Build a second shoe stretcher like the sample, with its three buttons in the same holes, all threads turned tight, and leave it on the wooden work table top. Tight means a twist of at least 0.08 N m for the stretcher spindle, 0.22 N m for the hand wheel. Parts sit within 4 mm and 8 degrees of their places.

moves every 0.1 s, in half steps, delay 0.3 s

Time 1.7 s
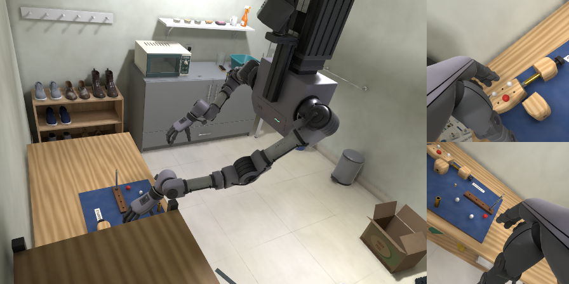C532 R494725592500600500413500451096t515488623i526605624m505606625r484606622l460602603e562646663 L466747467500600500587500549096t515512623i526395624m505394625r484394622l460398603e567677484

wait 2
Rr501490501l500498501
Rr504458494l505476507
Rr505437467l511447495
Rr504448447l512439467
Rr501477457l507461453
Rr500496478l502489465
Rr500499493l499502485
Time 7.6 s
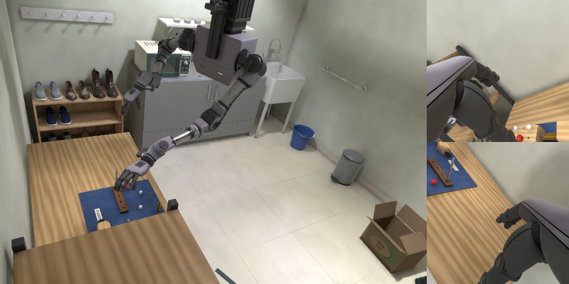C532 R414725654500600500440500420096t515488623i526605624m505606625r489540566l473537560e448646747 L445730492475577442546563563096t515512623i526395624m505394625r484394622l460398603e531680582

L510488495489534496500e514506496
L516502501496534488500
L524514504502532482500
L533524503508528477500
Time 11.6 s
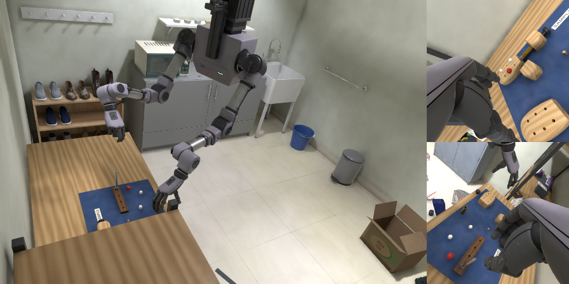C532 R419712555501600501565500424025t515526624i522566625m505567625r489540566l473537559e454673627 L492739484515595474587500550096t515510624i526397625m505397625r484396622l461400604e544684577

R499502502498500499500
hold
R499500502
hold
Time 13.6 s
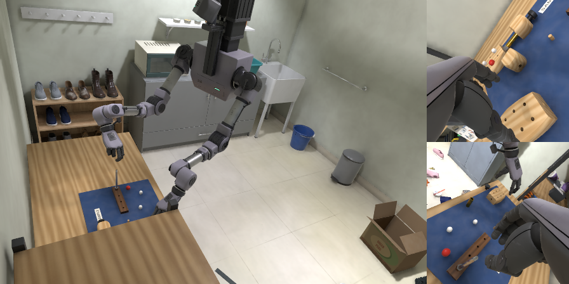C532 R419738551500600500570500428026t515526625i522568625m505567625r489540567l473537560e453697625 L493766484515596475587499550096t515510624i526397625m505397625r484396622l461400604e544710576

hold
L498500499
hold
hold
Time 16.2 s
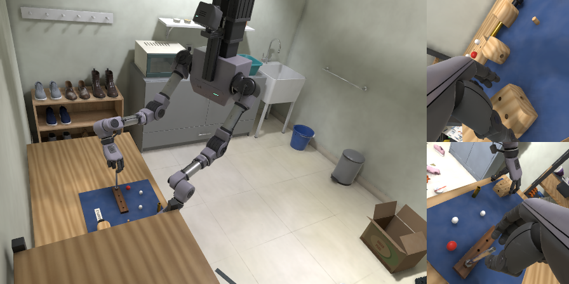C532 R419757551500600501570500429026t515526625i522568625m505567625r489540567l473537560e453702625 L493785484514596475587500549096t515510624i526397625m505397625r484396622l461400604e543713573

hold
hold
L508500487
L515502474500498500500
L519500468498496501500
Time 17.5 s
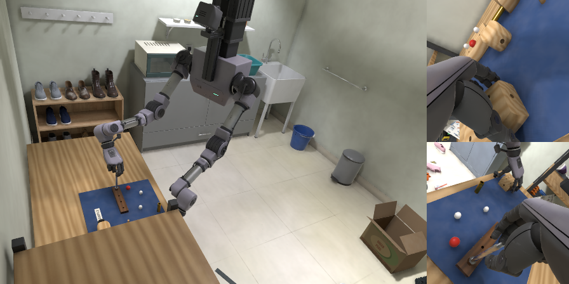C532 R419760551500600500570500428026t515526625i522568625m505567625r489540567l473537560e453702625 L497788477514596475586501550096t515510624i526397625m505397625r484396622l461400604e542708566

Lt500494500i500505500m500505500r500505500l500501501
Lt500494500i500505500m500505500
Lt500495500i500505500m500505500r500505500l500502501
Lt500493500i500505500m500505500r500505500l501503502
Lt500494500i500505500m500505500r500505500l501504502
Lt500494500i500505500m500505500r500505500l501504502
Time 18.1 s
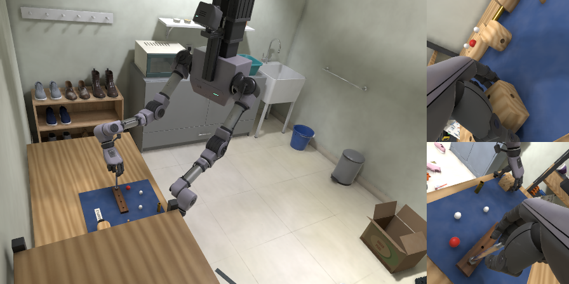C532 R419760551500600500570500428026t515526625i522568625m505567625r489540567l473537560e453702625 L497788477514596475586501550086t515503624i525403625m505402625r485401622l461402605e542708566

Lt500494500i500505500m500505500r500505500
Lt500499500i500505500m500501500r500505500l501504501
Li500505500r500505500l501504502
Lt500491500i500503500m500502500r500505500l501505502
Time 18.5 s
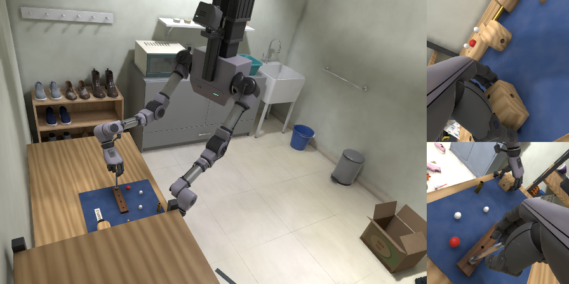C532 R419760551500600500570500428026t515526625i522568625m505567625r489540567l473537560e453702625 L497788477514596475586501550074t515497624i525409625m505407625r485407622l462406607e542708566

Lt501475499i499509500m500506500r500503500l501505501
Lt502462496i499515500m500509500r500503500
Lt502461494i499517499m500510499r500504500
Li499519499m500512499l500501500
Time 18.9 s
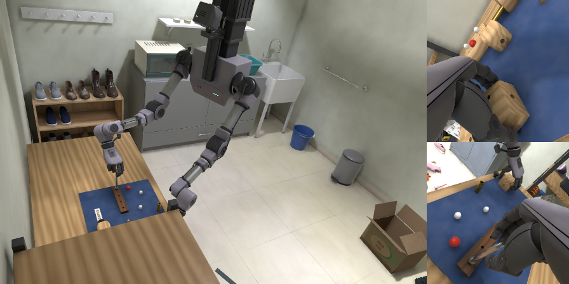C532 R419760551500600500570500428026t515526625i522568625m505567625r489540567l473537560e453702625 L497788477514596475586501550071t515496624i524412625m505408625r485411622l463412609e542708566

hold
Li499520499
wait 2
Lt503464494l502508501
Ll503512501
Ll503512501
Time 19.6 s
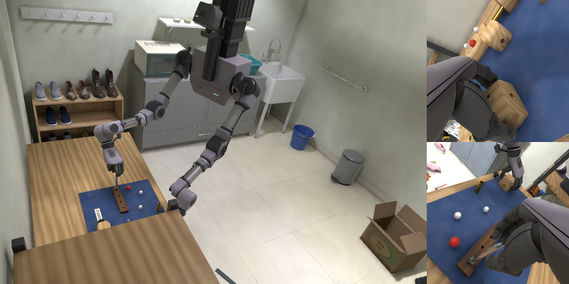C532 R419760551500600500570500428026t515526625i522568625m505567625r489540567l473537560e453702625 L497788477514596475586500550069t515493625i524411625m505407625r485410621l464415610e542708566

Ll503512500
Ll502512499
hold
Ll501505499
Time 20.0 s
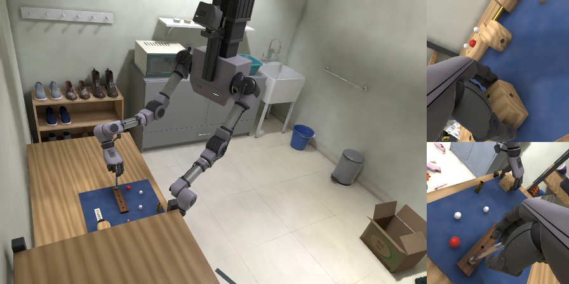C532 R419760551500600500570500428026t515526625i522568625m505567625r489540567l473537560e453702625 L497788477514596475586500550069t515493625i524411625m505407625r485410621l467429611e542708566

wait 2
Rt500504500i500498501m500496500
Rt500506500i500497501m500495500
Rt500506500i500496500m500495500
Rt500505500i499494500m500495500
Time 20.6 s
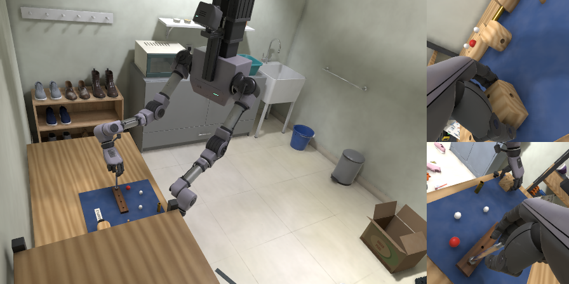C532 R419760551500600500570500428026t515526625i522568625m505567625r489540567l473537560e453702625 L497788477514596475586500550069t515493625i524411625m505407625r485410621l469438609e542708566

Rt500505500i499494500m500495500
Rt500505500i499495500m500495500
Rt500505500i499494500m500494500
Rt500505500i499494500m500494500
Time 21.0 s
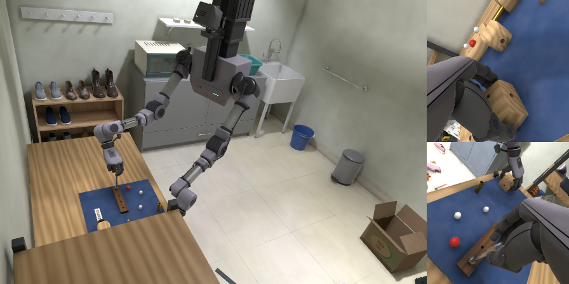C532 R419760551500600500570500428013t515533625i522562626m505561626r489540567l473537560e453702625 L497788477514596475586500550069t515493625i524411625m505407625r485410621l469438609e542708566

Ri499494500m500499500
Rt500505499i500497499m500497499r500500499
Rt501512495i500495497m500494496r500500497l500500498
Rt501517493i499493496m500491495
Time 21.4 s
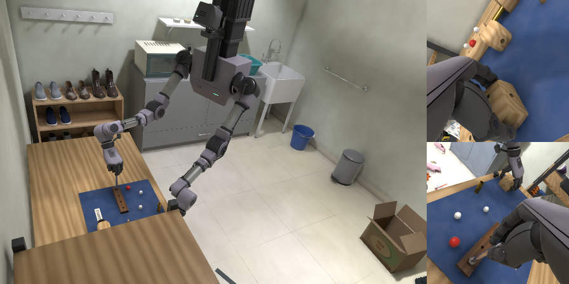C532 R419760551500600500570500428003t515537625i521556626m505555626r489540567l473537560e453702625 L497788477514596475586500550069t515493625i524411625m505407625r485410621l469438609e542708566

Rr500500497l500500497 L500482500
Rm500491496r500500497 L500450500
R500486500i499493498r500500497l500500498 L491420502501498502500
R499464498r500500497l500500498 L476406511508498504500
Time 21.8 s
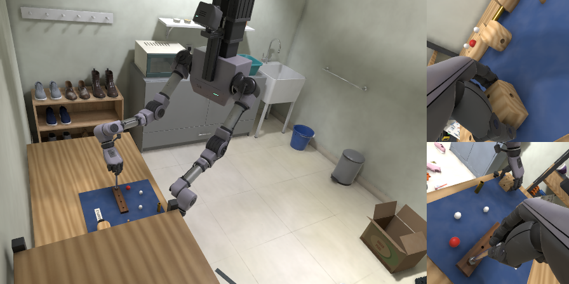C532 R419760551500600500570500428000t516539624i521554625m505555625r489540564l473537558e453702625 L497788477514596475586500550069t515493625i524411625m505407625r485410621l469438609e543709567

R498442497 L452414523514498509500
R498426497499498498500t501516494r500501497l500500498 L430436537522498513500i498522499m500508500
R495420496495496496500t501517493i499491496m500489494l500501498 L418450544528498517500t504467494
R488420494491496494500t502519492i499490496m500488494r500501497l500501498 L415454543529496518500m500508499
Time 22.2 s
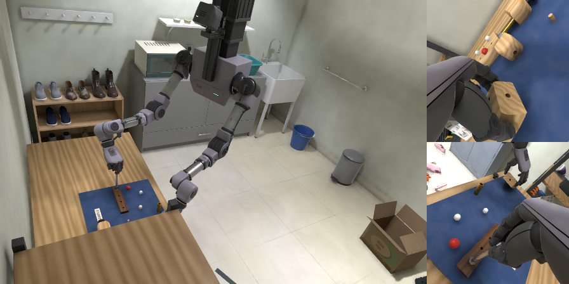C532 R420755551500600500570500428000t515540624i521554625m505555626r489540560l473537556e453702625 L493771480512597479586500551066t514491625i524410625m505410625r486415622l469438609e544712571

R488420491490494493500t502520492r500501498l500501498 L415456543529496518500
R487420490491492492500m500488494l500501498 L415458543529498518500
R487420490491492492500r500501499 L415456543527498520500
R484422489490492493500 L417458542527496520500
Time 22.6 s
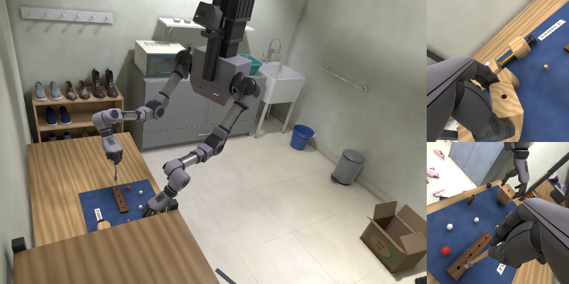C532 R418738550503600495572495430000t515540624i521554625m505555626r488541557l473538553e450700624 L475761490500600499585501553065t514490625i524410626m505410626r486415622l469438609e535708571

R484420489487492492500 L416458545529496518500
R484420489486492491500r500501500l500501499 L416458545529496518500
R482422489484492489500 L415458543529496518500
R480424487484490489500 L418460544529498518500
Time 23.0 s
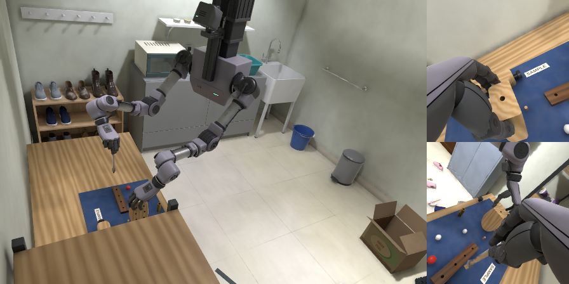C532 R416720547509599488575486436000t515540624i521554625m505555626r488542556l472539552e443693623 L456752501485597520583501555063t515489625i524411626m505411625r486415622l469438609e527701570

R478428484483488488500 L418460544527498520500
R477430482480488487500 L416460545529496518500
R477444482480488487500 L424464542526496518500
R476460481479486486500 L436468535522498516500
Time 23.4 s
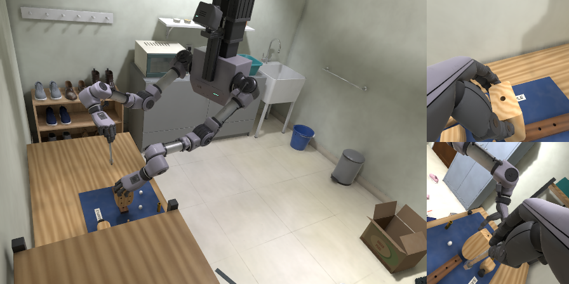C532 R412703544517596477578473444000t515540624i521554625m505555626r488543556l472540551e434683621 L437743512472587540582500557062t514489625i524411626m505411625r486415622l469438609e519694569

R486486481483490488500 L457480522516498511500
R497512480490494493500 L479490508
R506524485
R505514494
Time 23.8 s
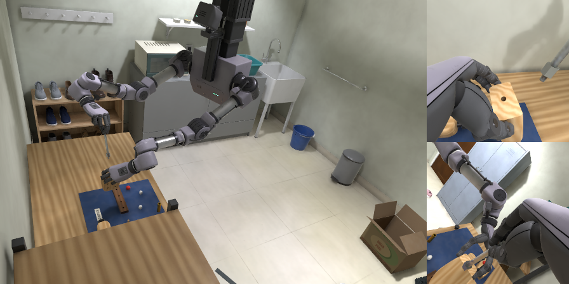C532 R407692540530589466579457457000t515540624i521554625m505555626r488543556l472540551e428670619 L421735521461575554581499559062t514488625i524411626m505411625r486415622l469438609e514685567

hold
hold
hold
hold
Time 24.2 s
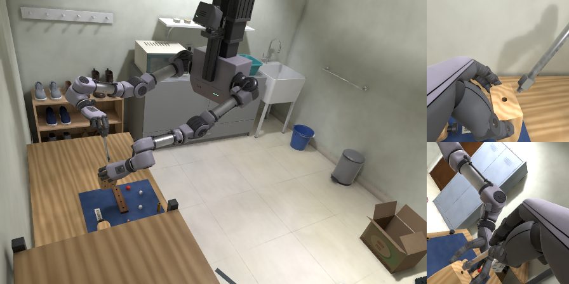C532 R408695537532588464579454460000t515540624i521554625m505555626r488543556l472540551e428668618 L420734521460573555580499559061t514487625i524412626m505411625r486415622l469438609e513685567

hold
R498498497m500487493
L500498500
hold
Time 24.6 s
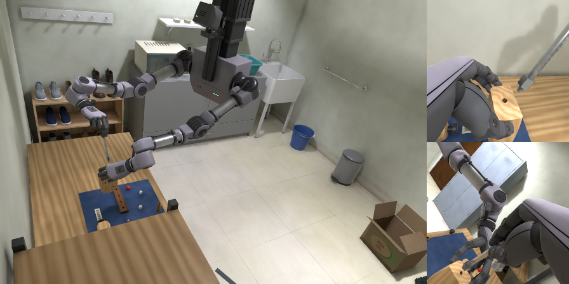C532 R408695537532588464579454460000t515540624i521554625m505555626r488543556l472540551e428668618 L420735521460573555580499559060t514487625i524412626m505411625r486415622l469438609e513685567

hold
hold
B500500499
B500500489
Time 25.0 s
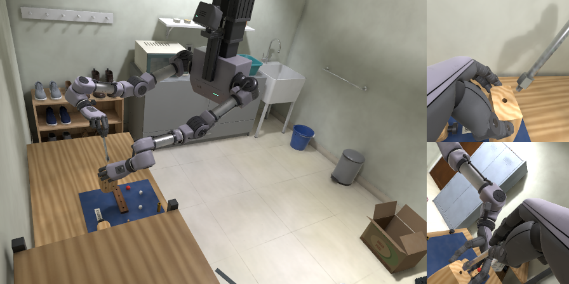C532 R408695537532588464579454460000t516540624i521554625m505555626r488543556l472540551e428667617 L420734522460573555580499559060t514487625i524412626m505411625r486415622l469438609e513685567

B500500472
B500500456
B500500449
B500500454
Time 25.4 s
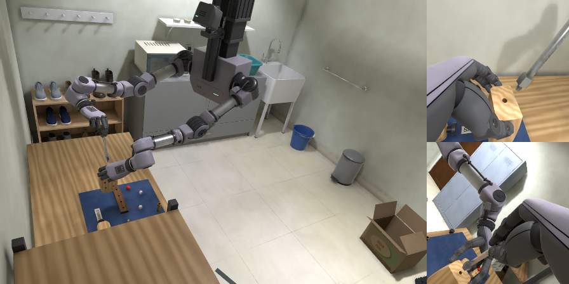C532 R406695539531588463578454458000t516540624i521554625m505555626r488543556l472540551e427667621 L417735524461573556582499558060t514487625i524412626m505411625r486415622l469438609e510685568

B500500468
B500500487
hold
hold
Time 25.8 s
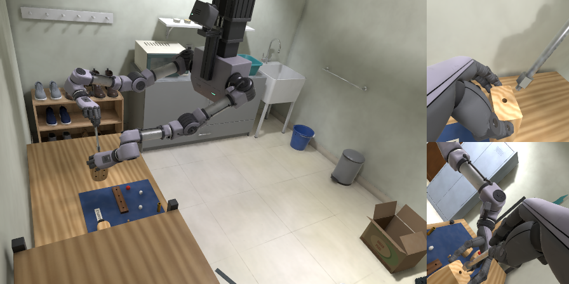C532 R391695559526588459572454447000t516540624i521554625m505555626r488543556l472540551e423667636 L400734542470573561589499545060t514487625i524412626m505411625r486415622l469438609e499685572

hold
hold
L505498494
L512498490500498500500
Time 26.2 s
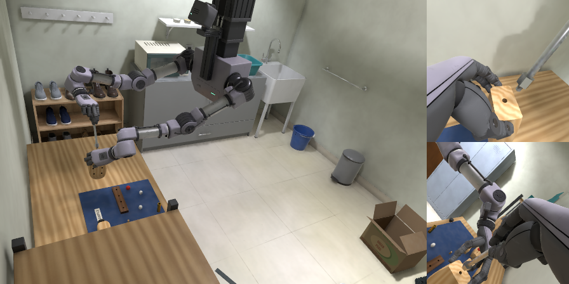C532 R390695560526588459571454447000t516540624i521554625m505555626r488543556l472540551e423667636 L399734543470573561589499545060t514487625i524412626m505411625r486415622l469438609e499685572

L515500490
L515500490500498500500
L518498487
L522498485500498500500
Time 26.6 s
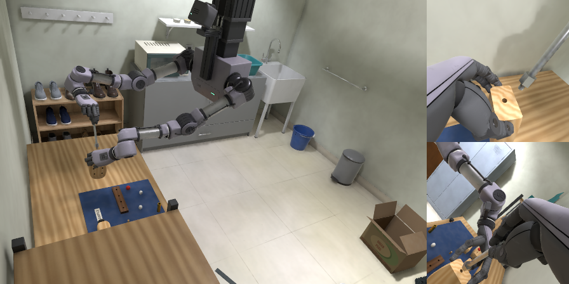C532 R390695560525588459571454447000t516540624i521554625m505555626r488543556l472540551e423667636 L401735542470573561589499545060t514487625i524412626m505411625r486415622l469438609e501688572

L526500481500496500500
L528500479501496501500
Rt501519492m500486492 L533500476501496501500
L539500473500496500500
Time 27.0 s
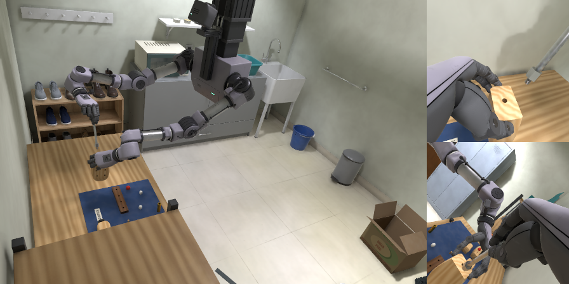C532 R390695560525588459571454447000t516540624i521554625m505555626r488543556l472540551e423667636 L405735539469574560588499547060t514487625i524412626m505411625r486415622l469438609e504693573

L544502468500494500500
L550500465500494500500
L555500462500494500500
L560500460503494500500
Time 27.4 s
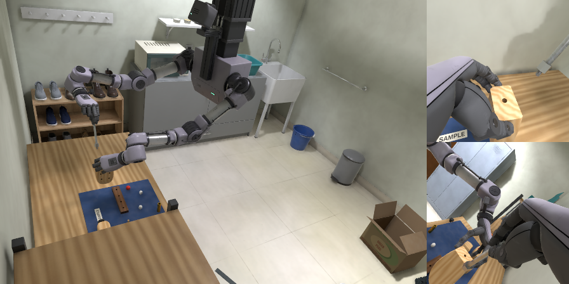C532 R390695561525588459571454447000t515540624i521554625m505555625r488543556l472540551e423667636 L413735534466573559587500550060t514487625i524412626m505411625r486415622l469438609e511699572

L565500454503492500500
L569500450500492500500
L575502447500492500500
L579502445500492500500
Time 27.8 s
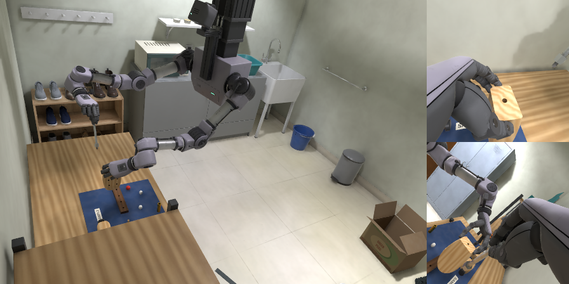C532 R390695561525588459571454447000t515540624i521554625m505555625r488543556l472540551e423667636 L426735525463573558584499554060t514487625i524412626m505411625r486415622l469438609e520705569

L585502442500490500500
L583502441501490501500
L583502441501490501500
L587502440500490500500
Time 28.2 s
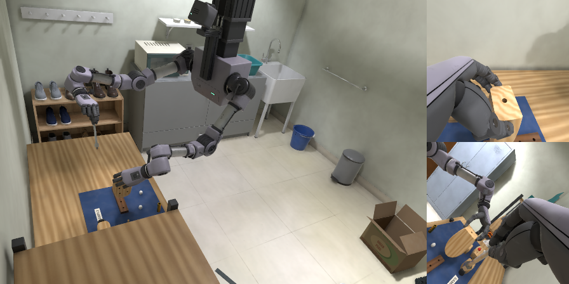C532 R390695560525588459571454447000t515540624i521554625m505555625r488543556l472540551e423667636 L443736513460573555580499560060t514487625i524412626m505411625r486415622l469438609e534710563

L587502439500490500500
L590502439500488500500
L587500439500490500500
L585502442501490501500
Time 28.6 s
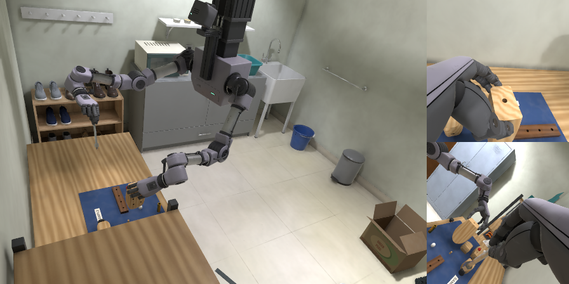C532 R390695560525588459571454447000t515540624i521554625m505555625r488543556l472540551e423667636 L461737500455573552575499566060t514487625i524412626m505411625r486415622l469438609e551711556

L582502442503490500500
L580502444500490500500
L578500447500490500500
L574502451500490500500
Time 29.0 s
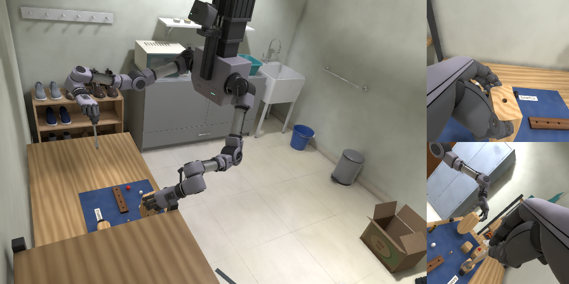C532 R390695560525588459571454447000t515540624i521554625m505555625r488543556l472540551e423667636 L480737487451572548569499572060t514487625i524412626m505411625r486415622l469438609e567707549

L567504453500492500500
L561506456500492500500
L554512463500494500500
L546522469500496500500
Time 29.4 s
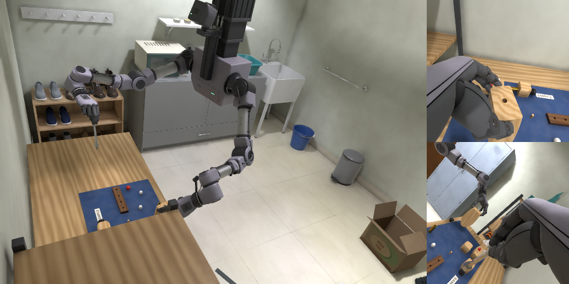C532 R390695560525588459571454447000t515540624i521554625m505555625r488543556l472540551e423667636 L497738476448572545564499577060t514487625i524412626m505411625r486415622l469438609e577701544

L536530474500496500500
L526534481499496499500
L517536488
L510534493500498500500
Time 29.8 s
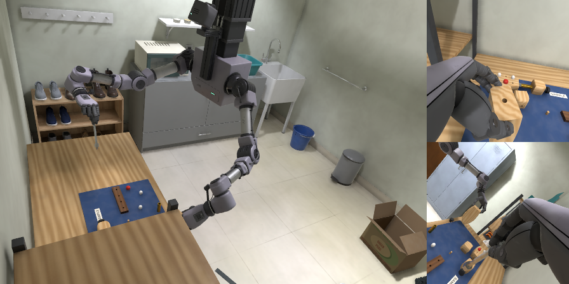C532 R390695560525588459571454447000t515540624i521554625m505555625r488543556l472540551e423667636 L508742468446572543561499579060t514487625i524412626m505411625r486415622l469438609e579698541

L505530494
L504526496
L503522497
L500518500
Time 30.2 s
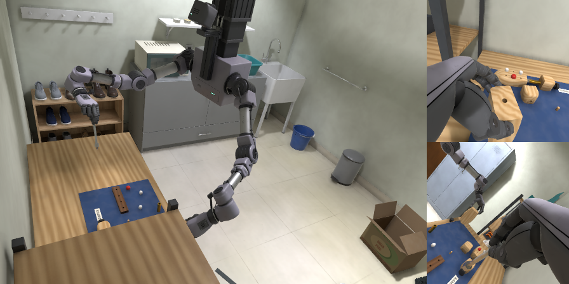C532 R390695560525588459571454447000t515540624i521554625m505555625r488543556l472540551e423667636 L512750465445572541559499581060t514487625i524412626m505411625r486415622l469438609e576697540

L500516500
L500514500
hold
L500500497
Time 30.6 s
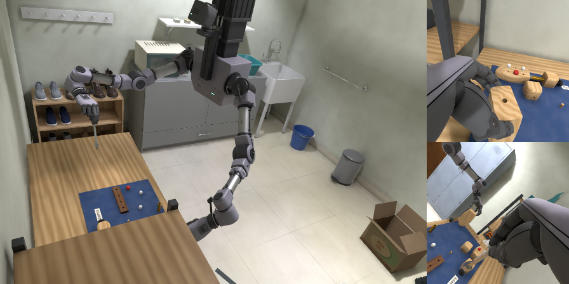C532 R390695560525588459571454447000t515540624i521554625m505555625r488543556l472540551e423667636 L512755465445572541559499581060t514487625i524412626m505411625r486415622l469438609e573697539

L500498497
hold
L500500500
L501504499
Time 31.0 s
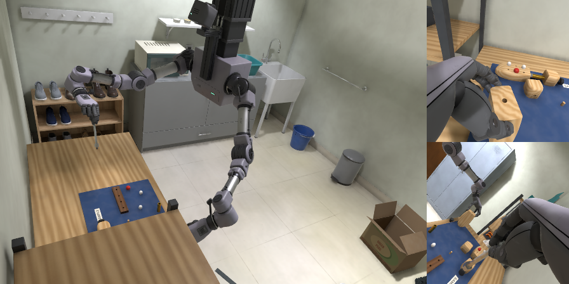C532 R390695560525588459571454447000t515540624i521554625m505555625r488543556l472540551e423667636 L512756465445573541559499581060t514487625i524412626m505411625r486415622l469438609e572696539

L501506499499500499500
L499504499498500496500
L496500502497500494500
L490498507494500495500
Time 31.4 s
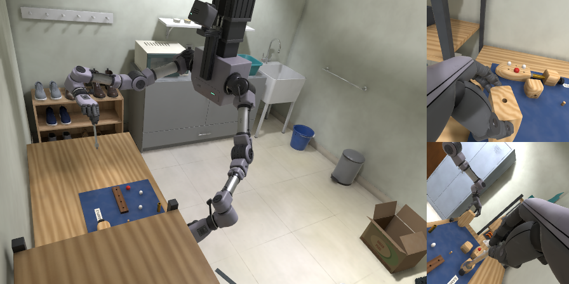C532 R390695560525588459571454447000t515540624i521554625m505555625r488543556l472540551e423667636 L512757465445573541559499581060t514487625i524412626m505411625r486415622l469438609e571696539

L488498513491500492500
L479498519487500485500
L472498523485500481500
L466500531482500478500
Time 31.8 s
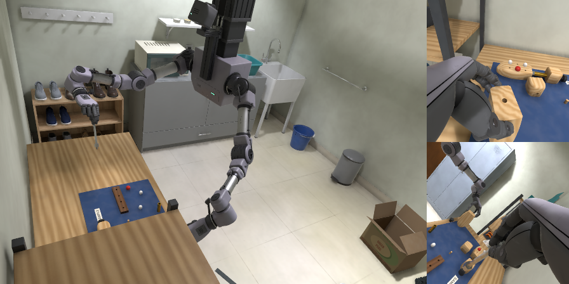C532 R390695560525588459571454447000t515540624i521554625m505555625r488543556l472540551e423667636 L511757466449577539559499581060t514487625i524412626m505411625r486415622l469438609e573700542

Rt500519493i499492497m500485492 L464502532478500477500
L463506534477500475500
L464508532478500474500
L463512531478500474500
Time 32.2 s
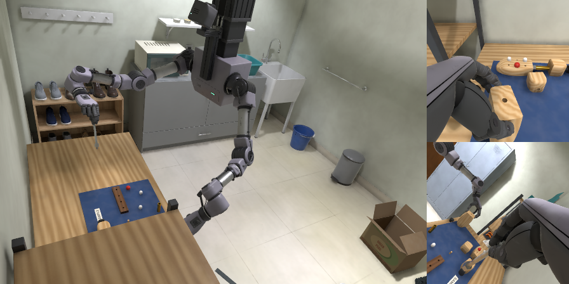C532 R390695560525588459571454447000t515540624i521554625m505555625r488543556l472540551e423667636 L505757471461588528559500581060t515487625i524412626m505411625r486415622l469438609e574708551

L463516531478500474500
L466518531479500475500
L467522529481500476500
L468526528481500476500
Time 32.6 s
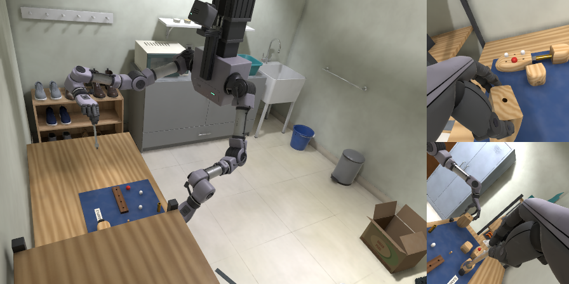C532 R390695560525588459571454447000t515540624i521554625m505555626r488543556l472540551e423667636 L498759477479597512559503581060t515487625i524412626m505411625r486415622l469438609e564715561

L470526526481502476500
L472528526481502476500
L474532525482500478500
L474532522482500478500
